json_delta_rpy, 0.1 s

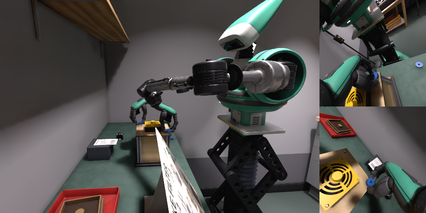R 519 -114 177, -1 -1 -100, 93 37 -2, 19, tips 15 28 125, 24 63 125, 6 62 125, -10 43 56, -22 42 51. L 377 29 178, 1 1 -100, 96 28 1, 20, tips 15 -29 124, 24 -65 125, 6 -65 125, -10 -43 56, -22 -41 51. Base. Camera 479 788 450, -8 -98 -21, -100 8 0

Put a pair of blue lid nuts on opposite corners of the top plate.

{"right": {"grip": 0.22, "thumb": {"thumb_x": -0.5, "thumb_y": -2.9, "thumb_z": 0.6}, "index": {"index_x": 0.1, "index_y": 2.0, "index_z": 0.4}, "middle": {"middle_x": 0.0, "middle_y": 1.4, "middle_z": 0.4}}, "left": {"grip": 0.22, "thumb": {"thumb_x": -0.1, "thumb_y": 2.6, "thumb_z": 0.5}, "index": {"index_x": 0.1, "index_y": -1.5, "index_z": 0.5}, "middle": {"middle_x": 0.0, "middle_y": -1.2, "middle_z": 0.7}}}
